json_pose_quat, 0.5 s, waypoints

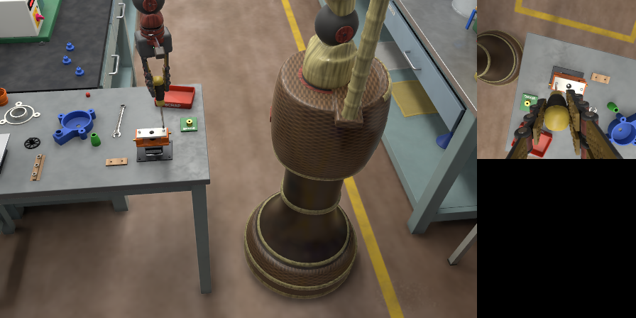R 544 184 1133, 1 2 -100, 89 46 2, 31. Base. Camera 232 1213 1974, 5 -67 -74, -100 -9 2
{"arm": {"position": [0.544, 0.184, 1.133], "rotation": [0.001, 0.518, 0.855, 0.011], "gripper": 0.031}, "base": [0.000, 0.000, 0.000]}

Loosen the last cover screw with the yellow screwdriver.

{"arm": {"position": [0.548, 0.184, 1.120], "rotation": [0.001, 0.881, 0.474, 0.018], "gripper": 0.000}, "base": [0.000, 0.000, 0.001]}
